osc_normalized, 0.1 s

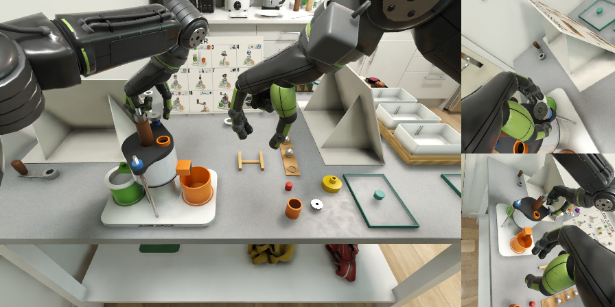R 386 -45 1128, 0 0 -100, 58 82 0, 35, tips 15 22 125, 24 72 126, 7 72 125, -10 40 66, -22 39 60. L 581 183 1044, 0 -1 -100, 2 -100 1, 40, tips 15 -19 124, 23 -74 125, 6 -74 125, -10 -40 66, -21 -39 59. Base. Head 0 41. Camera 107 -1 1336, 75 0 -66, 0 -100 0

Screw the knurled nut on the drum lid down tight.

[0.000, 0.000, 0.000, 0.000, 0.000, 0.000, 0.27, 0.000, 0.000, 0.000, 0.000, 0.000, 0.000, 0.000, 0.000, 0.000, 0.000, 0.000, 0.000, 0.000, 0.000, 0.000, 0.000, 0.008, 0.001, -0.012, 0.004, 0.132, 0.17, 0.000, 0.000, 0.000, 0.000, 0.000, 0.000, 0.000, 0.000, 0.000, 0.000, 0.000, 0.000, 0.000, 0.000, 0.000, 0.000, 0.000, 0.000, 0.000, 0.000]
